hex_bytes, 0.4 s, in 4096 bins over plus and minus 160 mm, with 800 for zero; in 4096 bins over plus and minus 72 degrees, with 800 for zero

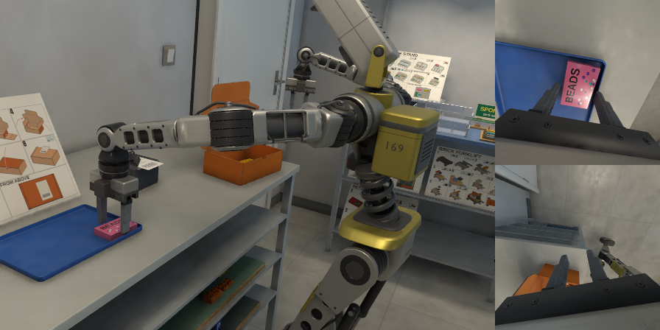R 225 349 1791, 0 100 0, 99 0 -11, 35. L -267 509 1028, 0 100 0, 84 0 -53, 64. Base. Camera 540, 3 31 95, 100 -10 0

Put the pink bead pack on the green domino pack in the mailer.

800800800800800800AF480579884B8008008006AA800800800
